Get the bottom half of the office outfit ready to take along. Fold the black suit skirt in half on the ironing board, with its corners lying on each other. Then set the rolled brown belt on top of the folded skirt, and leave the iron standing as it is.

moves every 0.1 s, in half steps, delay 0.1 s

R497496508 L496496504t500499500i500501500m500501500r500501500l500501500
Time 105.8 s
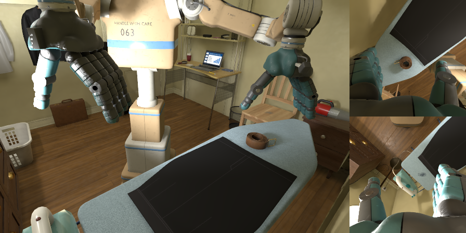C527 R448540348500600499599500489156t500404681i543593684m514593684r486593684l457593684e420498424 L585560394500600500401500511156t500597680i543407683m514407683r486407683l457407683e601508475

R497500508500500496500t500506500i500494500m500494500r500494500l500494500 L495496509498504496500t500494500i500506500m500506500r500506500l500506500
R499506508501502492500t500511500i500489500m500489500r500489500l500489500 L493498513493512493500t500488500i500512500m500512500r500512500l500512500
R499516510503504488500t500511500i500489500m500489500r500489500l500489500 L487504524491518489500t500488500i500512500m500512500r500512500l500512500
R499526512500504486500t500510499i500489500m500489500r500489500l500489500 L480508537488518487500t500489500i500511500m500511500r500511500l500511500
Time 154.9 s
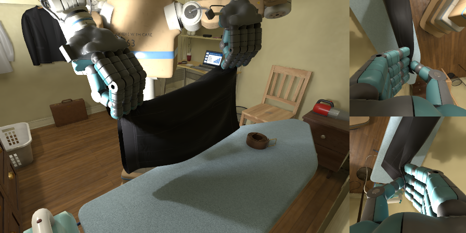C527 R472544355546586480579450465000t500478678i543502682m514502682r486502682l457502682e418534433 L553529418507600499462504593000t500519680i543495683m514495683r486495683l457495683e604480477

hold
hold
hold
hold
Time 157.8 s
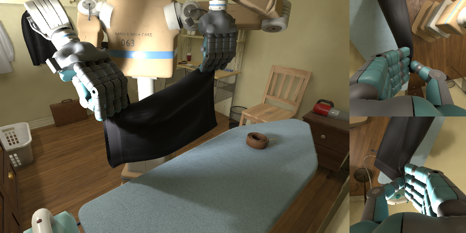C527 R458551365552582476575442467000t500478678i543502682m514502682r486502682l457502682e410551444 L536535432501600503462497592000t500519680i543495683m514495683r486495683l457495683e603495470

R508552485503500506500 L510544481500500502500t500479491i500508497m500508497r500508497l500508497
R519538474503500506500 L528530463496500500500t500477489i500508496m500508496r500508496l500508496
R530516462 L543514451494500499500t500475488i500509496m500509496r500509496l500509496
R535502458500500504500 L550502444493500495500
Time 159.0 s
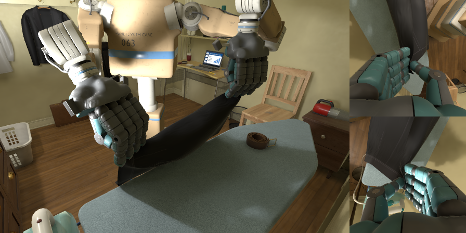C527 R475568342547586478578448465000t500478678i543502682m514502682r486502682l457502682e419533433 L557551403502600497462504592000t500519680i543496683m514496683r486496683l457496683e601513469

R526526467489504489500 L539532455
R523534471489506489500 L537538457496500498500
R521536475488506487500 L535542458
R518538480488504487500 L534548462
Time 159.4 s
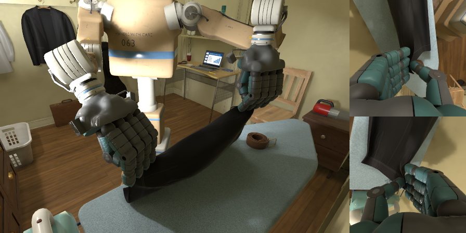C527 R481575333552581472573441467000t500478678i543502682m514502682r486502682l457502682e420530432 L566559393502600495463506593000t500519680i543496683m514496683r486496683l457496683e597522467

R514540484488504487500 L530554464
R511540489488504487500 L526558467
R507538495489504489500 L521556473
R504532500491504491500 L516550482
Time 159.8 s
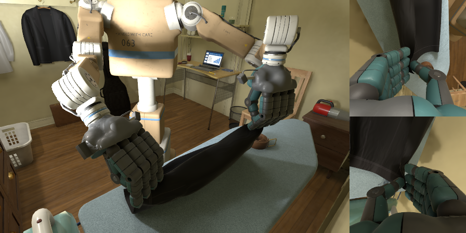C527 R485583328558574466568433469000t500478678i543502682m514502682r486502682l457502682e421529431 L572570385502600494463506593000t500519680i543496683m514496683r486496683l457496683e592532464

R501522506493504493500 L509536491
R495508509 L506520495
R495500513 L500506500
R495492513498500498500 L498498502500500498500t500480491i500507497m500507497r500507497l500507497
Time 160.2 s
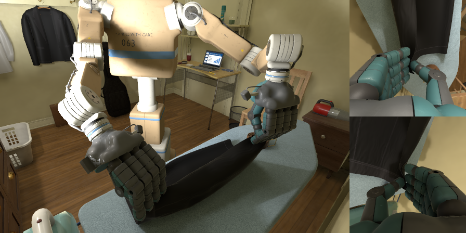C527 R487590326561569461563428471000t500478678i543502682m514502682r486502682l457502682e421529431 L575580381502600494463506593000t500519680i543496683m514496683r486496683l457496683e589537464

R496492515 L498494502t500485494i500504498m500505498r500504498l500504498
Lt500488496i500503499m500503499r500503499l500503499
hold
hold
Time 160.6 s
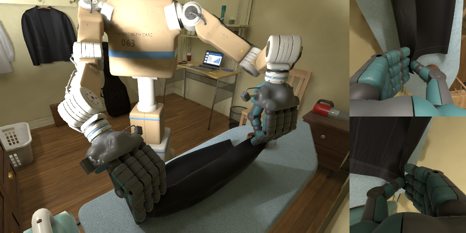C527 R486591326561568460562427472000t500478678i543502682m514502682r486502682l457502682e421529432 L575581380503600494463507593000t500520681i543495683m514495683r486495683l457495683e588538464

L500494504t500488495
hold
L498494504
L498494504
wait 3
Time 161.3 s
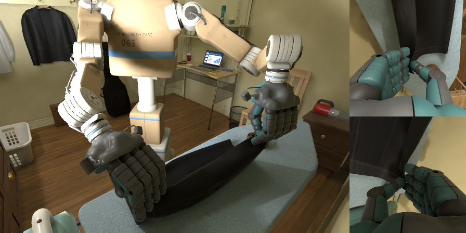C527 R487591326561568460562427472000t500478678i543502682m514502682r486502682l457502682e421529432 L576581381503600494463507593000t500519681i543495683m514495683r486495683l457495683e588537464

hold
R494492515
R492490521 L493496511498500500500
R485490528500500502500 L484496522496502498500
R475486541502496504500 L475496541494504497500
R466486550507494505500 L464500554492506497500
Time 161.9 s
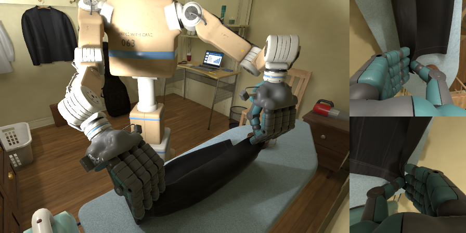C527 R485591328561569460563428471000t500478678i543502682m514502682r486502682l457502682e420535435 L574581382503600493463508593000t500519681i543495683m514495683r486495683l457495683e590537466

R464490554509492507500 L461504561492506499500t500487494i500505498m500505498r500505498l500505498
R470496552509492507500 L463508561492506499500t500484494m500506498
R473502549509492507500 L468514558492506499500t500482492i500507497m500507497r500507497l500507497
R475508549509490507500 L470520558492506499500t500480491
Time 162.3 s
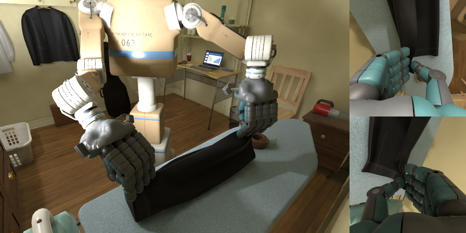C527 R478589338559573467567432471000t500478678i543502682m514502682r486502682l457502682e418546441 L567582394505599486468515593000t500519681i543495683m514495683r486495683l457495683e595536478

R477512549509490505500 L473524560492506499500t500477489i500508496m500508496r500508496l500508496
R477516549511490505500 L473528562492508499500t500478490
R476518551511490507500 L471532564492508499500t500482492i500506497m500506497r500506497l500506497
R476520551509490507500 L471536564492506499500t500483493i500506498r500506498l500506498
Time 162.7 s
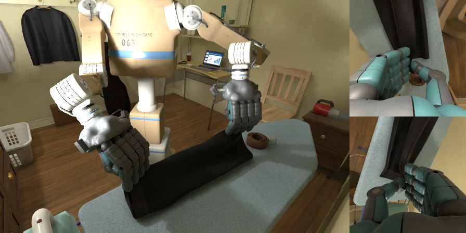C527 R474592348558578475572437471000t500478678i543502682m514502682r486502682l457502682e416551445 L561588406506598479473522594000t500519680i543495683m514495683r486495683l457495683e598535491

R477524547509492505500 L474542555492506499500t500488496i500504499m500504499r500504499l500504499
R482528536509492505500 L479544545494506497500
R488528519506494503500 L489540525t500488495
R497526506 L497530508
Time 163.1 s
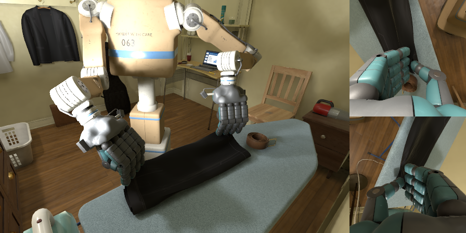C527 R469598358556581483576442472000t500478678i543502682m514502682r486502682l457502682e415556449 L556597417506596473478528593000t500520681i543495683m514495683r486495683l457495683e595542506

R504522498 L504524498500500500500
R507520495 L506522495
R509514493 L507518493
R507512493 L507514491
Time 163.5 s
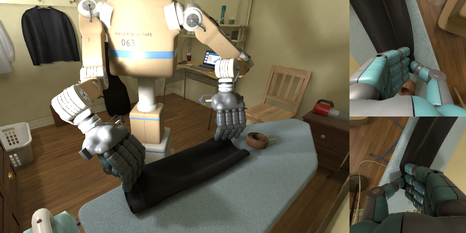C527 R470604357555582485577443472000t500478678i543502682m514502682r486502682l457502682e415555448 L556604417507596473478528593000t500520681i543495683m514495683r486495683l457495683e589549509

R507510493498502502500 L507510491
R505508493 L507508493
L504504498500500500500t500486495i500505498m500505498r500505498l500505498
R498500500 Lt500484493i500506497m500506497r500506497l500506497
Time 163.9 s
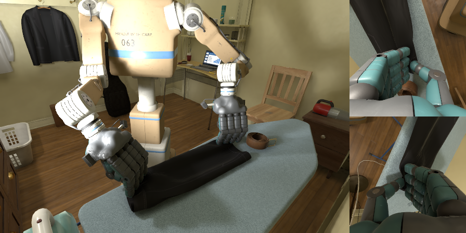C527 R472607355555582485577443471000t500478678i543502682m514502682r486502682l457502682e417552446 L558607415506596472478528593000t500519681i543495683m514495683r486495683l457495683e588551509

Lt500481492i500507497m500507497r500507497l500507497
Lt500479490i500508496m500508496r500508496l500508496
Lt500477489i500509496m500509496r500509496l500509496
Lt500475488i500510496m500510496r500510496
hold
R500502500498500498500 L502506502l500509496
R502506496498500496500 L504512500
R502508496498500496500 L504514500
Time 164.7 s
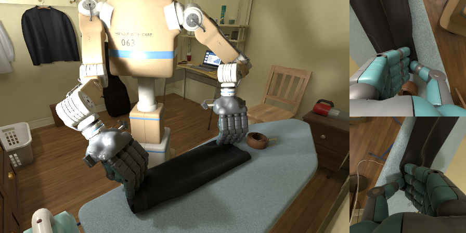C527 R472607355555582484577443471000t500478678i543502682m514502682r486502682l457502682e416552446 L558607415506596472478528593000t500519680i543496683m514495683r486496683l457496683e588551509

R502508496498500496500t500519492i500492497m500492497r500492497l500492497 L504516498i500509496m500509496r500509496
R500506500t500512495i500500499m500500499r500500499l500500499 L506514499t500489495i500496500m500496500r500496500l500496500
R496502500t500498500i500514501m500514501r500514501l500514501 L504510502t500518501i500469503m500469503r500469503l500469503
R494498503t500487502i500521501m500521501r500521501l500521501 L500504504t500541500i500451501m500451501r500451501l500451501
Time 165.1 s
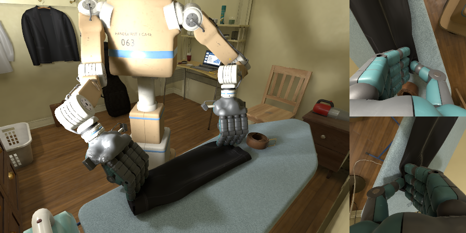C527 R473608354557580484576441472000t500478678i543502682m514502682r486502682l457502682e416551445 L558609414506596472478528593000t500519680i543495683m514495683r486495683l457495683e587552509

R493494505t500484503i500527501m500528501r500528501l500527501 L497494508t500544502i500455501r500456501l500457501
R491490509t500481503 L495492513t500542500i500469498r500473499
R491490509t500484502i500513500l500513500 L498498516t500542497i500481498m500480498r500482498l500482498
R493490507t500491501 L498500518t500540495i500489498m500489498
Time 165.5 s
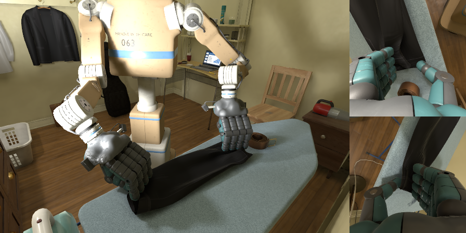C527 R471608354557581483576441472034t500468680i543528684m514528684r486528684l457528684e415553446 L558608414506596472478529593068t500542681i543449685m514449685r486449685l457449685e587552509

R493492507t500494500 L498502518t500537495i500493499m500493499r500493499l500493499
R491494507 L498504516t500532494
R491492507 L500504516t500526495
R491492507t500499500 L498504518
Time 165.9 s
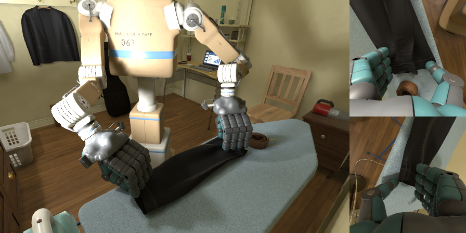C527 R470607354557581483576441472046t500461680i543533683m514533683r486533683l457533683e415554447 L558608416506596473478528594103t500568679i543439684m514439684r486439684l457439684e588551509

R491490507t500501500 L498502516t500515498
R491490507t500503500 L498500516t500497502
R491490507t500504500 L498500516t500484504i500502500m500502500r500502500l500502500
R493492505 Lt500475504i500505500m500505500r500505500l500505500
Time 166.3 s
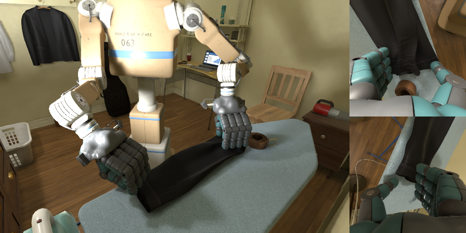C527 R468606355557580483576441472047t500460680i543533683m514533683r486533683l457533683e414555448 L558608418506596474478527594115t500580677i543439684m514439684r486439684l457439684e589550511

Lt500469502i500508500m500508500r500508500l500508500
Lt500475501
Lt500484500i500506500m500506500r500506500l500506500
Lt500491499i500506499m500506499r500506499l500506499
